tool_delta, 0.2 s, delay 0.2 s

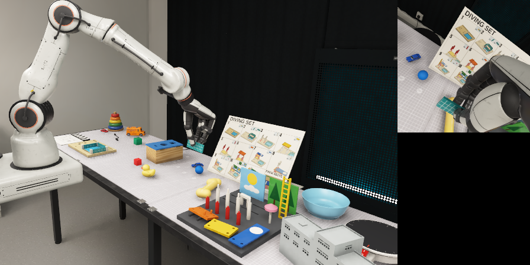R -3 369 1287, -3 100 1, 76 2 65, 1, tips 22 55 176, 34 77 178, 9 78 177, -14 61 79, -31 59 72. Base. Camera 587, 1 25 97, 100 -3 0

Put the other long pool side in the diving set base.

R601475499509502500499t501515496i498494497m500494498r500500499l501499501 B500500500
